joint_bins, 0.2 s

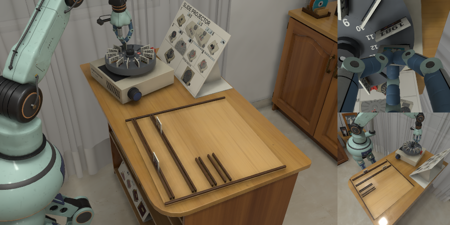R joints -44 37 69 -6 60 -15, 449 440 176, 8 11 -99, 50 86 13, 0, tips 0 -8 146, 6 2 146, -9 4 147. Torso joints 239. Base. Camera 9 -994 918, 33 72 -61, 91 -42 0

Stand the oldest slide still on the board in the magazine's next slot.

123 139 115 117 140 136 0 128 128 128 128 128 128 128 128 128 128 128 128 128
